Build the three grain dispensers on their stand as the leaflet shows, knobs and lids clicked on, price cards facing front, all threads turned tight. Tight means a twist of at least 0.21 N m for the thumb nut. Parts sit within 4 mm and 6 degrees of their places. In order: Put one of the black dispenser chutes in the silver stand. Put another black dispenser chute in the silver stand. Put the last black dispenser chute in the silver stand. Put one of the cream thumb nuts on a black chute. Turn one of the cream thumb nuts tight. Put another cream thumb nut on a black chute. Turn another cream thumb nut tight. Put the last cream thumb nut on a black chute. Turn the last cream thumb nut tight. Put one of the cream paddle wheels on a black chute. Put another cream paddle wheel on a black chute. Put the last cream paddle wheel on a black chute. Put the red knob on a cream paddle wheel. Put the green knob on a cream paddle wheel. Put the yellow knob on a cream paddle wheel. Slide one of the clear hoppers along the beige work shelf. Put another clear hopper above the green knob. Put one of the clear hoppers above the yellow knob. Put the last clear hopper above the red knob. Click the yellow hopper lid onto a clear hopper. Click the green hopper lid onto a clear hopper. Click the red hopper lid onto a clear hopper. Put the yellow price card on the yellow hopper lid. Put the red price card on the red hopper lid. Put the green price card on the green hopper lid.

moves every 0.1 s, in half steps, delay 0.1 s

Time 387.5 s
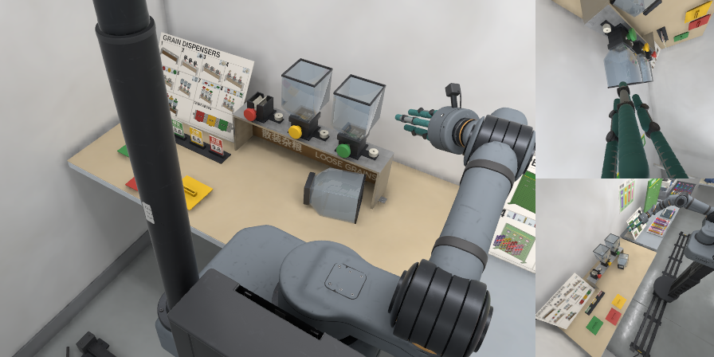C543 R588686505465544583434551445030e589622400

R502500498
hold
hold
R500502500
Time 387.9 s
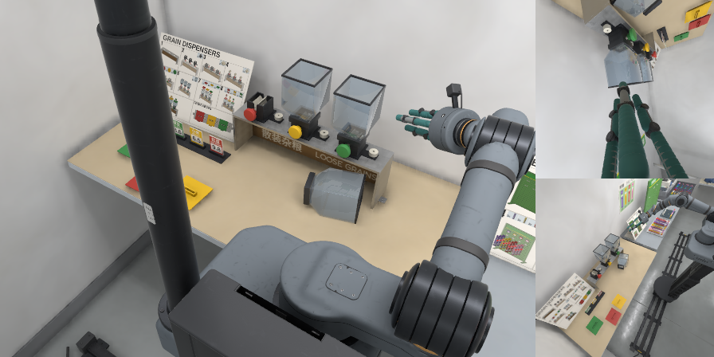C543 R589686504465544583434551445030e589622400

R500506500e500506500
R500516500e500516500
R500526500e500526500
R500534500e500534500
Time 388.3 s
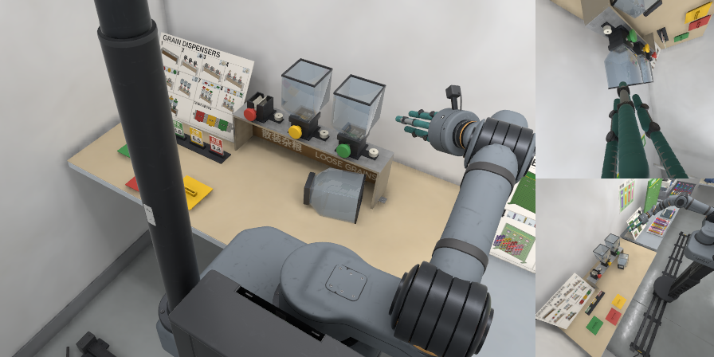C543 R589687504465544583434551445030e589623400

R500540500e500540500
R500548500e500546502
R500550500e500548502
R500548500e500546500
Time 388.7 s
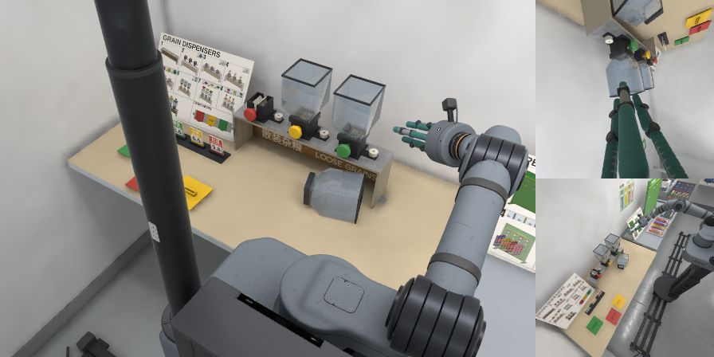C543 R589698504465544583434551445030e590635401

R500540500e500542500
R500540500e500542500
R500540500e500542500
R500544500e500542500
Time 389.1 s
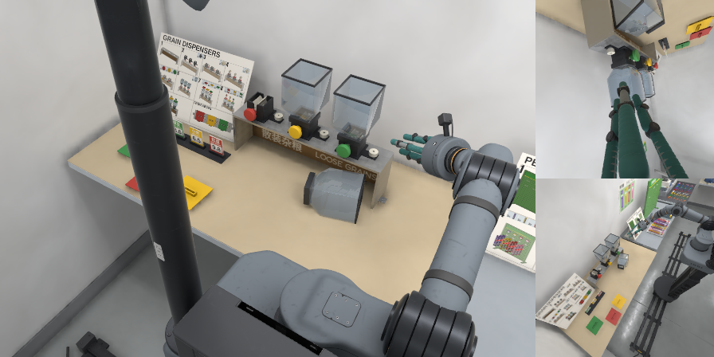C543 R589706504465544583434551445030e590642400

R500540500e500540500
R500538500e500538500
R500536500e500536500
R500532500e500534500
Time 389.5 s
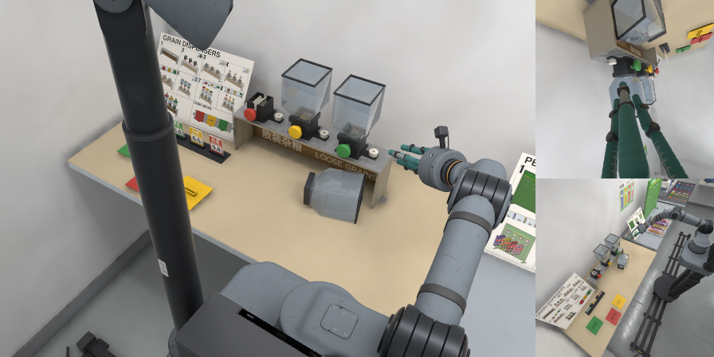C543 R589715504465544583434551445030e590651401

R500534500e500534500
R500532500e500532500
R500530500e500530500
R500528500e500530500
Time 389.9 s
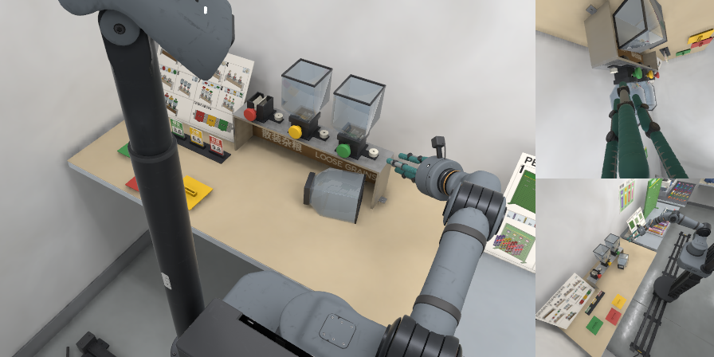C543 R589723504465544583434551445030e589658401

R500528500e500530500
R500530500e500530500
R500530500e500530502
R500532500e500530500
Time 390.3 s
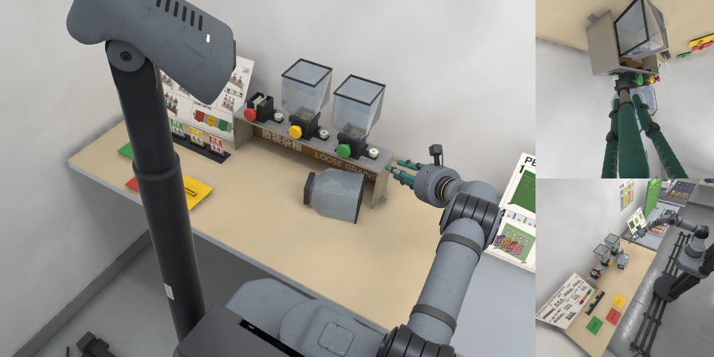C543 R589729504465544583434551445030e589665400

R500528500e500530502
R500530500e500530500
R500534500e500532500
R500532500e500532500
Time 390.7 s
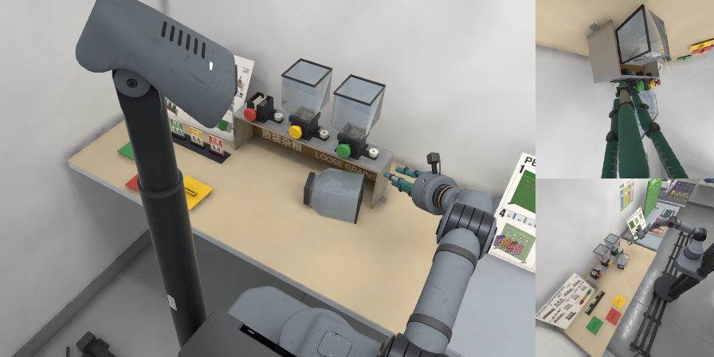C543 R589736504465544583434551445030e589671400

R500530500e500532500
R500530500e500532500
R500530500e500532502
R500530500e500530500
